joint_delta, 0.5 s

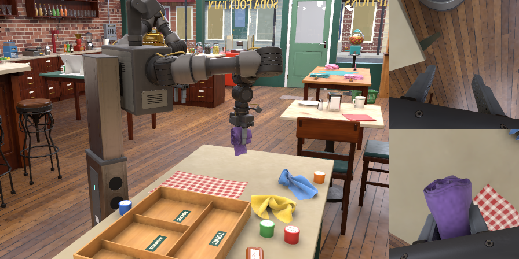R joints 102 50 -117 131 -72 -5 -12, 390 -318 160, -1 0 -100, 1 -100 0, 33. L joints 133 22 -146 132 -39 10 -173, 412 239 248, 0 0 -100, -7 100 0, 59. Torso joints 795. Base. Camera -666 -1574 657, 52 81 -26, 84 -54 0

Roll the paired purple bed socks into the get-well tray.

R500505499503500499497499 L500497503499500501504500 B500500376
